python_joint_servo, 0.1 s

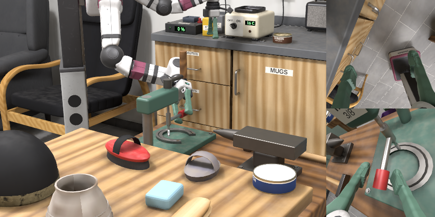R joints -10 28 82 -28 -78 -21, 264 -590 808, -4 -82 -57, -51 51 -69, 42. L joints 52 6 63 11 -113 13, 562 212 928, 0 0 -100, 0 -100 0, 100. Torso joints 787. Camera -47 -2283 1395, 14 94 -31, 99 -15 -3
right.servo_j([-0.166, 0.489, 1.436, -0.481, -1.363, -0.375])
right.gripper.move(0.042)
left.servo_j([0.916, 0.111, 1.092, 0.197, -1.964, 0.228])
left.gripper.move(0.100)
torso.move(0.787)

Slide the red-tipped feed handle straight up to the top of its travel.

right.servo_j([-0.165, 0.488, 1.438, -0.481, -1.366, -0.376])
right.gripper.move(0.010)
